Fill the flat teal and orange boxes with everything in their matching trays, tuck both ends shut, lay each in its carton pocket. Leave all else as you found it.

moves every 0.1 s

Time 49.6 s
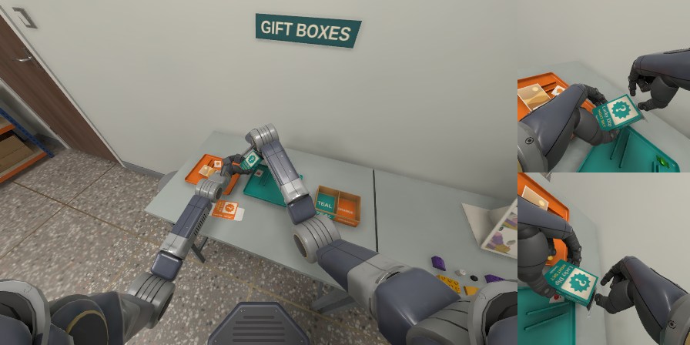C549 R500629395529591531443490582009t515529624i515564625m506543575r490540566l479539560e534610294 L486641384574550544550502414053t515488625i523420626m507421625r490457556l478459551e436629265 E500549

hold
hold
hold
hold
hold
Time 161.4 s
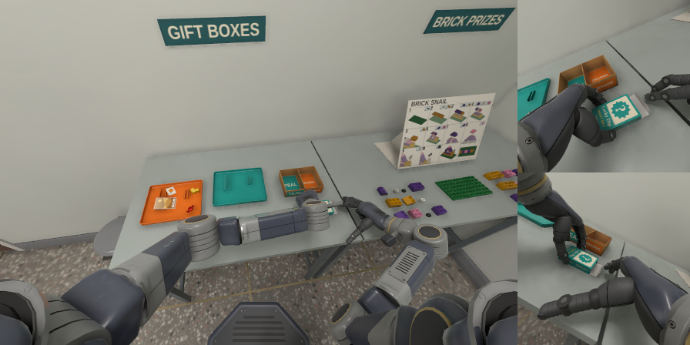C549 R583658332463591519476471593096t586477592i521606624m504606625r491538559l479538554e553633251 L553657342534594508516502401051t515487624i522421626m507421625r490457556l478459551e463610295 E500549

hold
R500502499
R500505499
R499504499
R497502499
R495502499
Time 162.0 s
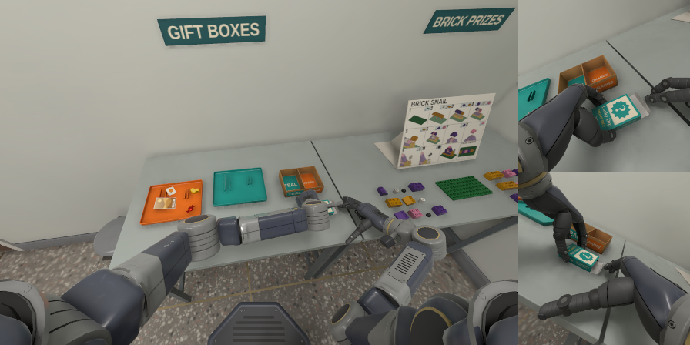C549 R583660332463591519476471593096t586477592i521606624m504606625r491538559l479538554e553633250 L553657342534594508516502401051t515487624i522421626m507421625r490457556l478459551e463610295 E500549

R495502498
R496502498
R496501499
R496500499
R496500499
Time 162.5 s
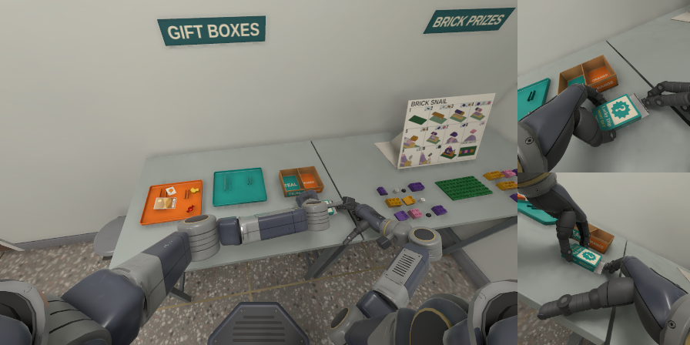C549 R581661331463591520476470593096t586477592i521606624m504606625r491538559l479538554e552634249 L553657342534594508516502401051t515487624i522421626m507421625r490457556l478459551e463610295 E500549

R496500499
R496500499
R496501499499500501500 Lt501467492i500515498
R496501499499499502500
R497500499499497503500m501500500
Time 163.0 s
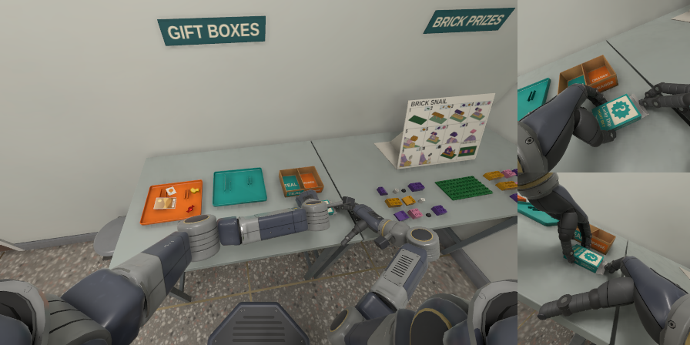C549 R579661331461590519477471593096t586477592i521606624m504606625r491538559l479538554e552634248 L553657342534594508516502401051t515487624i523421626m507421625r490457556l478459551e463610295 E500549

R498500499499496505500i501501500m501500500
hold
R498500499499499501500i502500500
Ri503499500
Rm499500500
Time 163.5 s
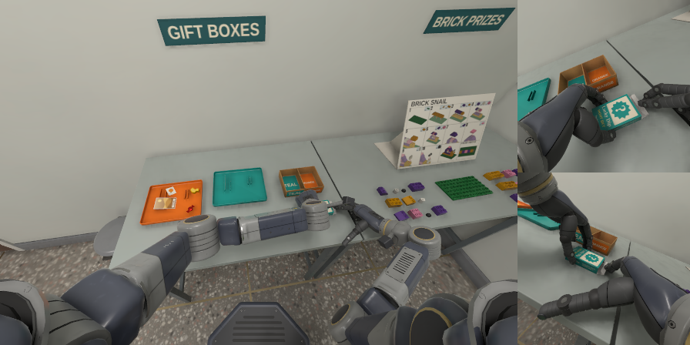C549 R579661331457588517475470592096t586477592i521605624m504606625r491538559l479538554e553633250 L553657342534594508516502401051t514487624i523421626m507421625r490457556l478459551e463610295 E500549

R498500500500499500500i504499500
R498500500500498501500i504504499
R499500499500497502500i503507497
R499501499499496503500
R499500500499496503500i499506497 Lt503468493i499514498
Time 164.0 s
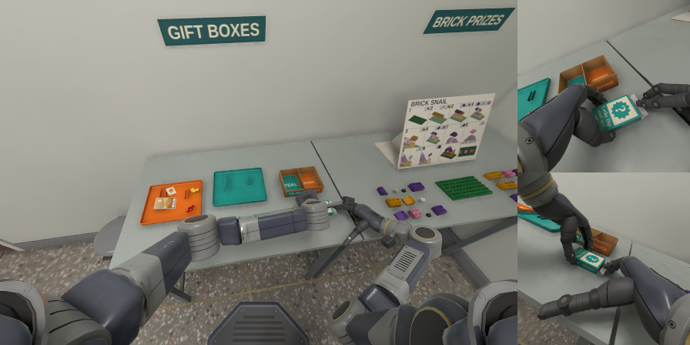C549 R579661331453587515473470591096t586477592i524607624m504606625r491538559l479538554e554633253 L553657342534594507516502401051t514487624i523421626m507421625r490457556l478459551e463610295 E500549

R500500501500496502500i497507497
R500500501500496502500i495506497
R500499500499496502500i495503498
R501499500499496502500i496495501m501500500
R501499500499496502500i499492503
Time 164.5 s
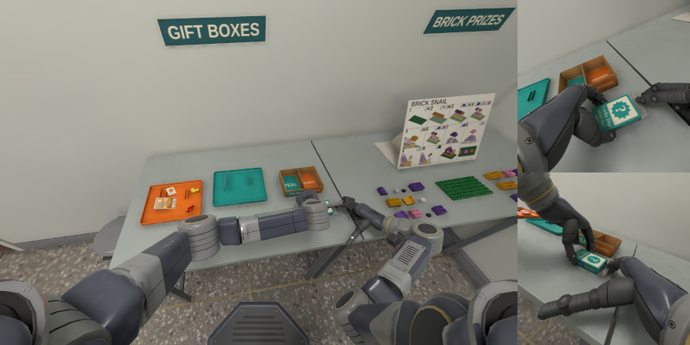C549 R579661331448585511468469590096t586477592i517611621m504607625r491538559l479538554e557632257 L554657342534594507516502401051t514487624i524421626m507421625r490457556l478459551e463610295 E500549

R500499501499495502500
R500499501499495502500
R500499500499495502500
R500499500499495501500m501501501
R500499501499495501500
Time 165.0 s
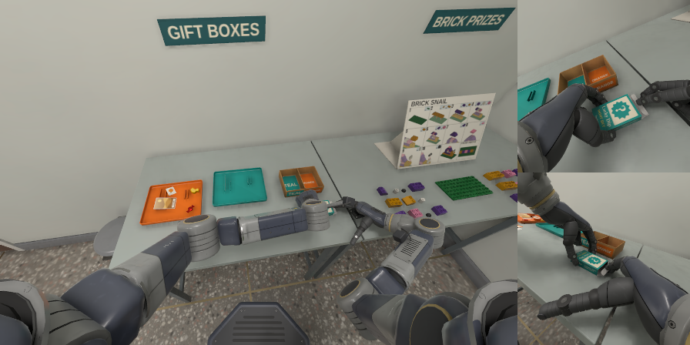C549 R580661332444583505462469587096t586477592i518607623m504606625r491538559l479538554e561631263 L553657342534594507516502401051t514487624i524421626m507421625r490457556l478459551e463610295 E500549

R500499501499495501500
R500499500500494501500 Lt504468493
R500499501500494501500m501501499
R499499501499495501500m502501498
R499499501498495501500
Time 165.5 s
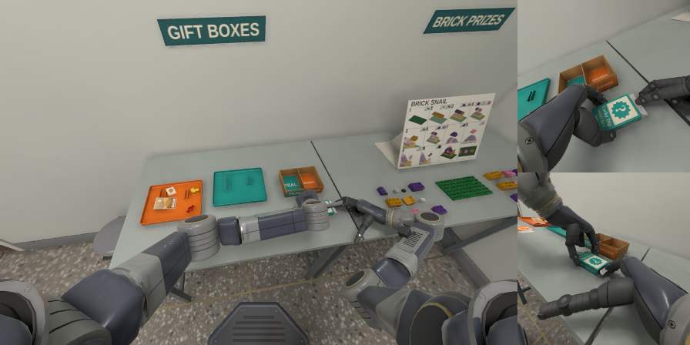C549 R580660333442581499454469583096t586477592i518607623m504606625r491538559l479538554e564628267 L553657342534594507516502401051t515487624i524421626m507421625r490457556l478459551e463610295 E500549

R499498501499494501500m502501498
R499498501499494501500m501501500
R499498500499495502500m501501501
R499498500498497502500m500500502
R498499500m500499503
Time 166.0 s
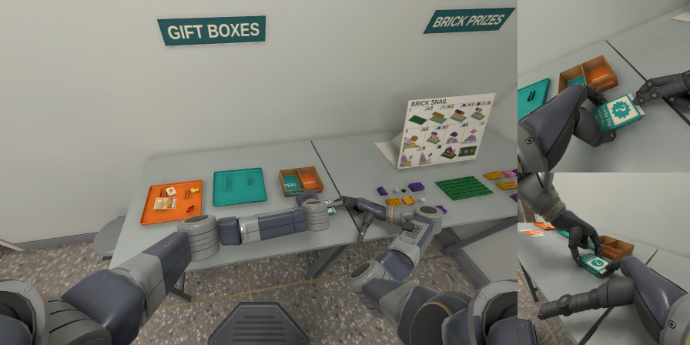C549 R580659333439579492448469580096t586477592i518607623m505607625r491538559l479538554e568626271 L553657342534594507516502401051t515487624i524421626m507421625r490457556l478459551e463610295 E500549

R497499500499499501500m499499503
R496498499499499502500m499499501
R496498499498499503500m500500499
R495498499498498503500m501503497
R496499499m502506496
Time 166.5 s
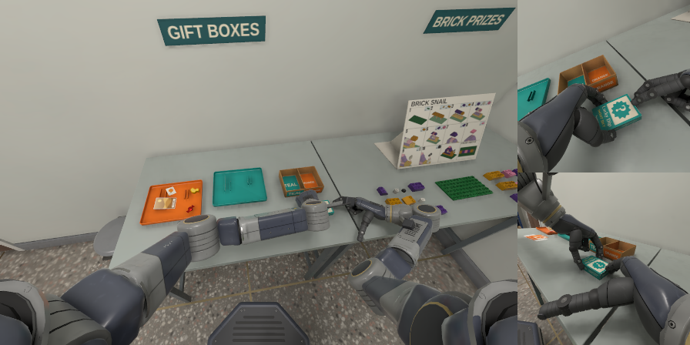C549 R579659333436576488448469580096t586477592i518606624m503605626r491538559l479538554e569625272 L553657342534594508516502401051t515487624i524421626m507421625r490457556l478459551e463610295 E500549

R497499499500500500500m502504496
R499496497501505498500m504504497
R503493496502511495500m504502499
R511491497503515494500m503500502
R516490498503515494500m499497503
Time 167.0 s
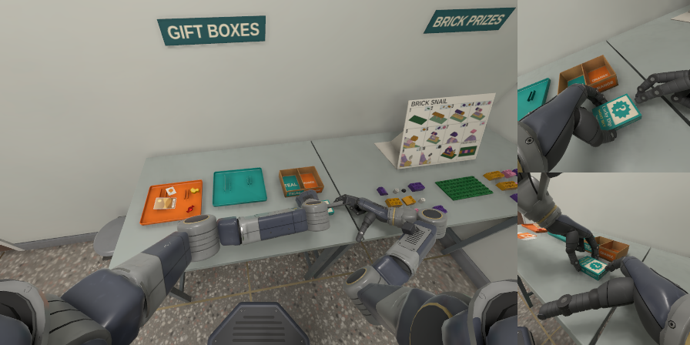C549 R581657333440580499458469585096t586477592i518604624m507610623r491538559l479538554e565628267 L553657342534594508516502401051t516487624i524421626m507421625r490457556l478459551e463610295 E500549

R514493498502511496500m498497502
R509498499501506499500
R504500499
R501499499500501500500
R499499499
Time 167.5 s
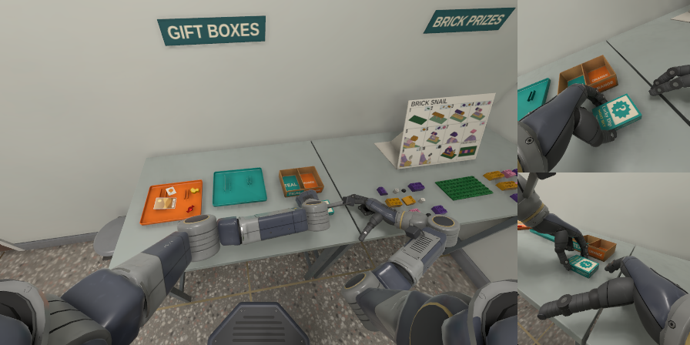C549 R585655333442581507467469589096t586477592i518604624m504607625r491538559l479538554e563629265 L553657342534594508516502401051t516487624i524421626m507422625r490457556l478459551e463610295 E500549

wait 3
Lt501473494i499511498m499515496
Lt501477496i499509499m499513497
Lt500480497i499507499m499512497
Lt500482498i500506500m499511498
Lt500484498m500510498
Lt500485498i500505499m500509498
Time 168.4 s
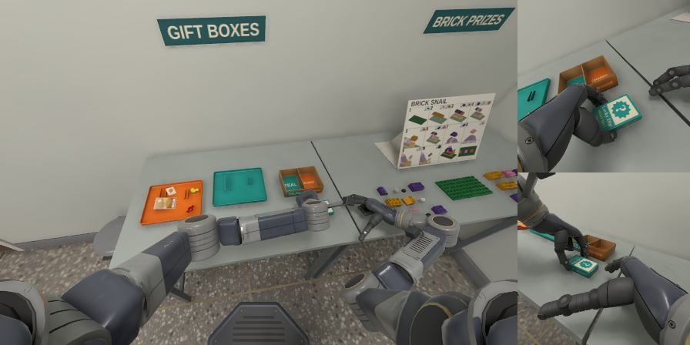C549 R585655333442581507467469589096t586477592i518604624m504607625r491538559l479538554e563629265 L553657342534594508516502401052t516488624i524421626m507421625r490457556l478459551e463610295 E500549

Lt500486498i500505499
hold
Li500504500m499508499
R500496499 L499497500500501501500t500487499
R506482497 L498484502500507503500
R513466494 L497470505499514506500m500508498e494485515
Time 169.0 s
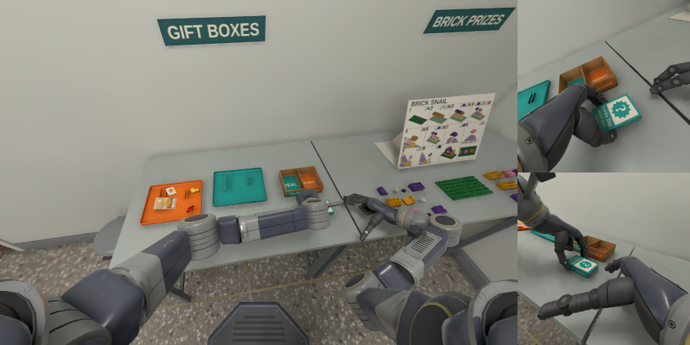C549 R586652332442581507467469589096t586477592i518604624m504607625r491538559l479538554e564629266 L553654342532595506512502401052t516488624i524420626m506421625r490457556l478459551e462609296 E500549

R521460490 L495466509499518508500e493480519
R526461487 L493469512500519509500t499487499e493480518
R529465486e532491500 L492472514501520510500e493480516
R527470487e537493486 L490473516502523511500e492478516
R520480489e529494485 L489474518503525512500
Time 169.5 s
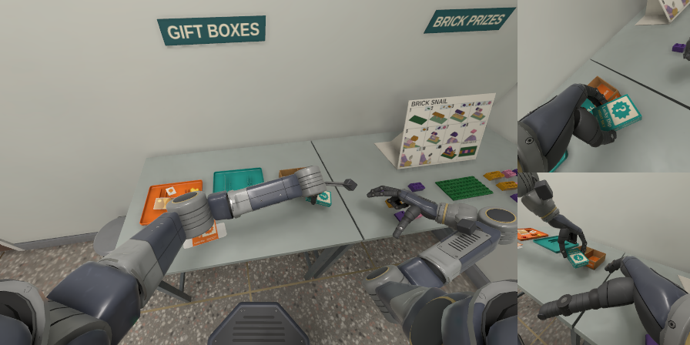C549 R600633326443582507467469589096t586477592i518604624m504607625r491538559l479538554e578625267 L549638349515599498474502403052t515489624i524421626m507421625r490457556l478459551e458598305 E500549

R508490495e514496493 L487477519504526512500
R500497499 L487480519505526511500
L486483519507526510500
L486485519508526509500
L487488518509526509500
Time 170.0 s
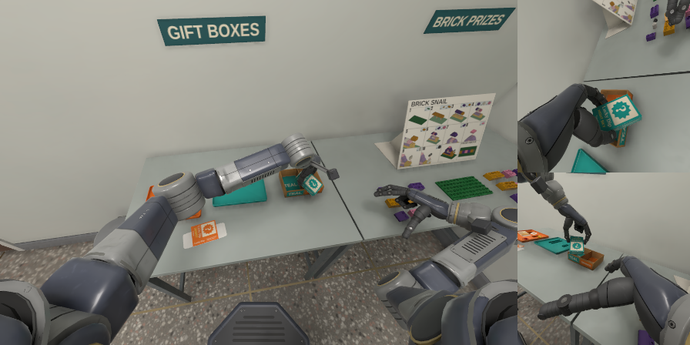C549 R603631325442581507467469589096t586477592i518604624m504607625r491538559l479538554e581624265 L542628360495600506432501427052t515488624i524421626m507421625r490457556l478459551e453588310 E500549

L487491517510525508500
L487495516510525507500t501487499
L486499516511526507500
R499499499 L487504514512526505500e489499502
L489509511511523504500
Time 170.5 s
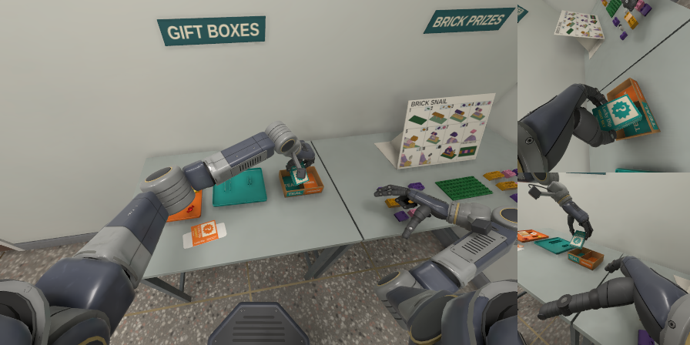C549 R603631325442581507467469589096t586477592i518604624m504607625r491538559l479538554e581624265 L535627370490595530406501467052t515489624i524421626m507421625r490457556l478459551e447586312 E500549

L492513507509519503500
L496512502506513501500
L497506500503506500500
hold
hold
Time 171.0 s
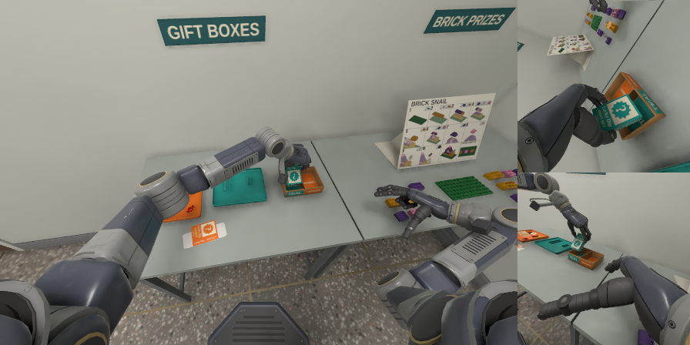C549 R603631325442581507467469589096t586477592i518604624m504607625r491538559l479538554e581624265 L533631373495591540401500486052t515489624i524421626m507421625r490457556l478459551e444588311 E500549

L499507499497501500500
L499515499494502499500
L499518499
L499518499
L499517498500500500500
